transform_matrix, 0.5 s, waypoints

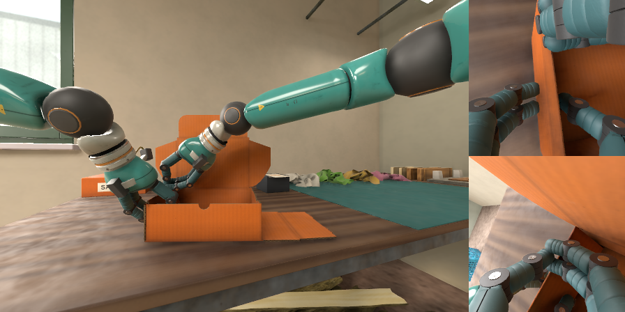R 580 169 100, 25 74 -62, 54 -64 -55, 0, tips 0 -1 143, 12 6 145, -12 5 145. L 535 167 37, 54 -23 -81, -14 -97 18, 17, tips 0 19 145, 12 -15 145, -12 -15 146. Base. Head 0 0. Camera 183 0 165, 100 0 0, 0 -100 0
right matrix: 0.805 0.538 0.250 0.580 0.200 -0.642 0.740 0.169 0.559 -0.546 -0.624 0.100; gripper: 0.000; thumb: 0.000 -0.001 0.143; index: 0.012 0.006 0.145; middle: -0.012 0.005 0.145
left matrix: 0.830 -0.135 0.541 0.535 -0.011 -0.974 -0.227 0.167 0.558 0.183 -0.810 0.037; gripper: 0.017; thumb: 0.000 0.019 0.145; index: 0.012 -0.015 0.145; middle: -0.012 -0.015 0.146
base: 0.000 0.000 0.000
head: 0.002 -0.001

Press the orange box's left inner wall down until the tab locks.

right matrix: 0.805 0.538 0.250 0.584 0.200 -0.642 0.740 0.163 0.559 -0.546 -0.624 0.073; thumb: 0.000 -0.004 0.143; index: 0.012 0.009 0.146; middle: -0.012 0.009 0.146
left matrix: 0.832 -0.135 0.538 0.536 -0.010 -0.973 -0.229 0.168 0.554 0.185 -0.811 0.035; gripper: 0.001; thumb: 0.000 0.011 0.142; index: 0.012 -0.010 0.144; middle: -0.012 -0.012 0.145
